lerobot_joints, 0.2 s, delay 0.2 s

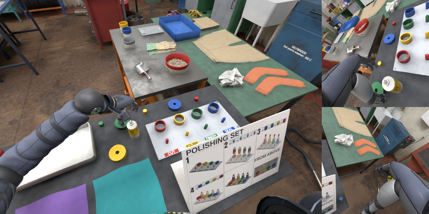R joints 110 114 -69 121 -102 100 -143, 290 -559 1262, 0 0 -100, 79 -61 0, 96, tips 15 -12 123, 21 106 124, 4 106 125, -13 107 122, -28 104 102. L joints 39 37 -47 122 40 -81 28, 477 94 1013, 0 0 -100, -84 54 0, 71, tips 15 -4 124, 24 -90 125, 6 -90 125, -10 -41 66, -22 -39 60. Torso joints 797. Base. Head -6 51. Camera 125 -8 1502, 62 -6 -78, -10 -99 0
{"right_j1.pos": 109.5, "right_j2.pos": 114.3, "right_j3.pos": -68.6, "right_j4.pos": 121.5, "right_j5.pos": -102.0, "right_j6.pos": 99.6, "right_j7.pos": -143.0, "right_grip.pos": 100, "right_thumb_x.pos": 15.0, "right_thumb_y.pos": -12.0, "right_thumb_z.pos": 123.1, "right_index_x.pos": 21.1, "right_index_y.pos": 105.6, "right_index_z.pos": 124.2, "right_middle_x.pos": 4.0, "right_middle_y.pos": 106.3, "right_middle_z.pos": 125.3, "right_ring_x.pos": -12.5, "right_ring_y.pos": 106.7, "right_ring_z.pos": 121.6, "right_little_x.pos": -28.1, "right_little_y.pos": 104.4, "right_little_z.pos": 102.2, "left_j1.pos": 38.6, "left_j2.pos": 36.8, "left_j3.pos": -47.0, "left_j4.pos": 122.2, "left_j5.pos": 39.8, "left_j6.pos": -81.3, "left_j7.pos": 27.7, "left_grip.pos": 74, "left_thumb_x.pos": 15.1, "left_thumb_y.pos": -3.8, "left_thumb_z.pos": 124.1, "left_index_x.pos": 23.9, "left_index_y.pos": -90.0, "left_index_z.pos": 125.1, "left_middle_x.pos": 6.4, "left_middle_y.pos": -89.7, "left_middle_z.pos": 125.2, "left_ring_x.pos": -9.8, "left_ring_y.pos": -40.7, "left_ring_z.pos": 65.7, "left_little_x.pos": -21.5, "left_little_y.pos": -38.9, "left_little_z.pos": 59.5, "t1.pos": 797.3, "forward.pos": 0.0, "left.pos": 0.0, "turn_left.pos": 0.0, "pan.pos": -5.7, "tilt.pos": 51.4}

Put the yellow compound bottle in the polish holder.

{"right_j1.pos": 109.5, "right_j2.pos": 114.3, "right_j3.pos": -68.6, "right_j4.pos": 121.5, "right_j5.pos": -102.0, "right_j6.pos": 99.6, "right_j7.pos": -143.0, "right_grip.pos": 100, "right_thumb_x.pos": 15.0, "right_thumb_y.pos": -11.9, "right_thumb_z.pos": 123.1, "right_index_x.pos": 21.1, "right_index_y.pos": 105.6, "right_index_z.pos": 124.3, "right_middle_x.pos": 3.9, "right_middle_y.pos": 106.3, "right_middle_z.pos": 125.3, "right_ring_x.pos": -12.6, "right_ring_y.pos": 106.7, "right_ring_z.pos": 121.6, "right_little_x.pos": -28.2, "right_little_y.pos": 104.3, "right_little_z.pos": 102.2, "left_j1.pos": 37.3, "left_j2.pos": 36.9, "left_j3.pos": -47.6, "left_j4.pos": 121.8, "left_j5.pos": 38.6, "left_j6.pos": -79.9, "left_j7.pos": 27.5, "left_grip.pos": 74, "left_thumb_x.pos": 15.2, "left_thumb_y.pos": -3.9, "left_thumb_z.pos": 123.9, "left_index_x.pos": 23.8, "left_index_y.pos": -90.0, "left_index_z.pos": 125.1, "left_middle_x.pos": 6.3, "left_middle_y.pos": -90.2, "left_middle_z.pos": 125.0, "left_ring_x.pos": -9.8, "left_ring_y.pos": -40.7, "left_ring_z.pos": 65.2, "left_little_x.pos": -21.1, "left_little_y.pos": -39.4, "left_little_z.pos": 59.2, "t1.pos": 797.3, "forward.pos": 0.0, "left.pos": 0.0, "turn_left.pos": 0.0, "pan.pos": -5.7, "tilt.pos": 51.4}
